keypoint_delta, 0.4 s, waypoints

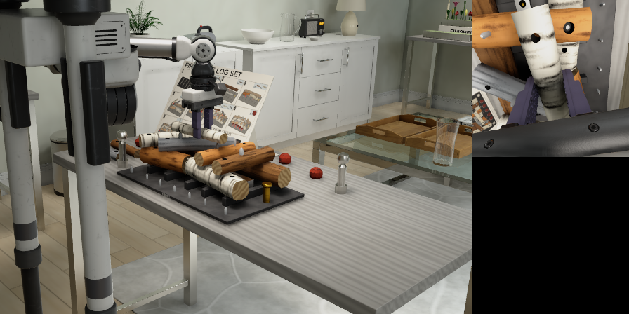R -80 410 1512, 0 100 0, -66 0 -75, 30. Base. Camera 565, 1 30 95, 100 -2 0

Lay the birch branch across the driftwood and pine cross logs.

R500511500481499477520499522 B500500500
